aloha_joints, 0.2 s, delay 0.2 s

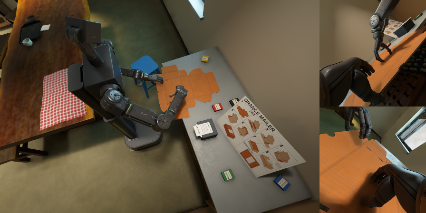R joints 46 31 -73 83 77 -47 -40, 481 -45 14, 0 0 -100, 19 98 0, 48, tips 11 9 104, 17 70 105, 3 68 104, -10 71 102, -23 73 92. L joints -29 23 -24 122 -17 -20 25, 353 88 38, 48 -21 -86, -78 34 -52, 57, tips 11 -1 104, 18 -70 105, 3 -70 105, -10 -71 102, -24 -73 92. Torso joints 831. Base. Camera 305 -661 1119, -1 45 -89, 95 -27 -14
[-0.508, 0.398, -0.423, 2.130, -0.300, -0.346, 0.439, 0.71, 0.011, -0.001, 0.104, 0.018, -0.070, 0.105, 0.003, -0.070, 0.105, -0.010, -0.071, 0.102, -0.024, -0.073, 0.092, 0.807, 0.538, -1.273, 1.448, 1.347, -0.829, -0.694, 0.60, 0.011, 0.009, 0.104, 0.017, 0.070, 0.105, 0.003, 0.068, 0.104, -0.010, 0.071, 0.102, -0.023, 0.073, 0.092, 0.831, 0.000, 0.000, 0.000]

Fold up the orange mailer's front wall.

[-0.181, 0.458, -0.540, 2.218, -0.014, -0.911, 0.376, 0.50, 0.014, -0.014, 0.104, 0.018, -0.070, 0.105, 0.003, -0.070, 0.105, -0.010, -0.071, 0.102, -0.023, -0.073, 0.092, 0.797, 0.532, -1.275, 1.429, 1.352, -0.818, -0.710, 0.55, 0.013, 0.012, 0.104, 0.018, 0.068, 0.106, 0.003, 0.070, 0.106, -0.010, 0.071, 0.102, -0.023, 0.073, 0.092, 0.830, 0.000, 0.000, 0.000]
